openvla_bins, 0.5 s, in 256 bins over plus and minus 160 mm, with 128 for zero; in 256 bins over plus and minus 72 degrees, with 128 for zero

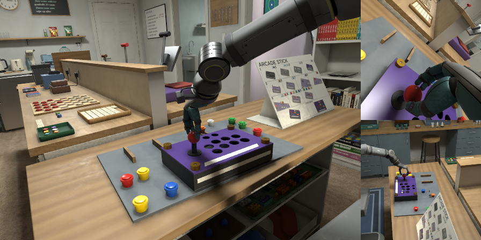R 36 34 622, 7 95 30, -32 -26 91, 32, tips 12 17 104, 20 62 105, 5 61 105. Base. Camera 358, -6 -95 -31

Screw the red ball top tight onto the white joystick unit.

128 129 128 124 68 109 102 128 128 128 128 128 128 128 128 128 128 128 128
